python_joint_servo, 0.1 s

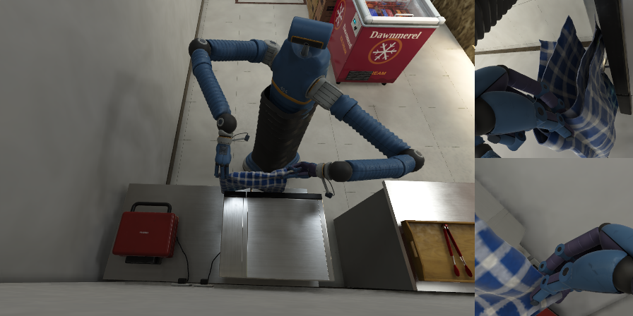R joints 114 10 -101 86 -111 39 -130, 789 277 1331, 33 22 -92, 64 66 39, 0, tips 15 28 144, 25 43 143, 9 44 144, -10 42 138. L joints 136 92 -114 117 -50 64 21, 587 455 1338, 84 -50 -20, 48 54 69, 0, tips 15 -37 144, 23 -50 141, 2 -44 141, -10 -35 58. Torso joints 461. Camera 1007 640 2267, -30 -37 -88, -77 64 0
right.servo_j([1.997, 0.171, -1.756, 1.492, -1.943, 0.683, -2.262])
right.gripper.move(0.000)
right.move_thumb(0.015, 0.028, 0.144)
right.move_index(0.025, 0.043, 0.143)
right.move_middle(0.009, 0.044, 0.144)
right.move_ring(-0.010, 0.042, 0.138)
left.servo_j([2.369, 1.614, -1.997, 2.050, -0.870, 1.113, 0.365])
left.gripper.move(0.000)
left.move_thumb(0.015, -0.037, 0.144)
left.move_index(0.023, -0.050, 0.141)
left.move_middle(0.002, -0.044, 0.141)
left.move_ring(-0.010, -0.035, 0.058)
torso.move(0.461)

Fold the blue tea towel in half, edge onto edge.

right.servo_j([1.985, 0.142, -1.756, 1.446, -1.961, 0.666, -2.266])
right.move_thumb(0.017, 0.062, 0.139)
right.move_index(0.017, 0.026, 0.133)
right.move_middle(0.006, 0.032, 0.137)
right.move_ring(-0.010, 0.042, 0.137)
left.servo_j([2.351, 1.596, -1.999, 1.992, -0.822, 1.128, 0.343])
left.move_thumb(0.017, -0.068, 0.137)
left.move_index(0.020, -0.037, 0.135)
left.move_middle(0.005, -0.031, 0.133)
